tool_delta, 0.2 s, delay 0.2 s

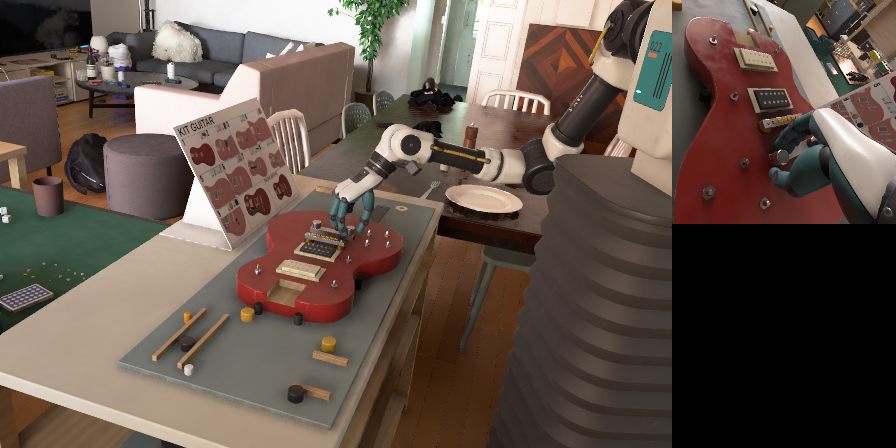R 81 526 1198, 0 100 1, -91 1 -41, 26, tips 15 26 124, 24 67 126, 6 68 125, -10 40 66, -22 40 59. Base. Camera 604, 3 40 92, 100 -9 0

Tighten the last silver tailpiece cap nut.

R498501499499501400499t500500500i500500500m500500500r500500499l500499501 B500500500
